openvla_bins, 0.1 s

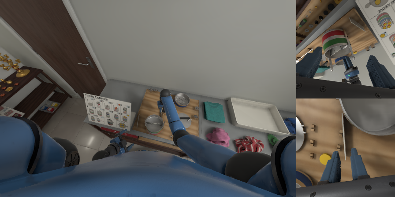R 128 107 904, 2 63 78, -100 9 -5, 24. L -134 263 662, 36 -7 93, -47 -88 12, 94. Base. Camera 940, 0 -55 -84

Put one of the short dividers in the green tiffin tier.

129 127 130 127 132 133 65 128 128 128 128 128 128 255 128 128 128
